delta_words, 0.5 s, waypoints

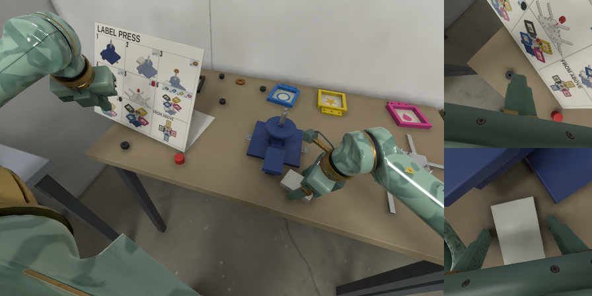R 210 475 282, -26 94 23, 65 -1 76, 84. L -300 321 422, -10 90 42, 97 0 23, 0. Base. Head 32 49. Camera 491, 0 76 65, 100 0 0

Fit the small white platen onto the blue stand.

R up 5 close 34 L right 0 open 1 B500500500
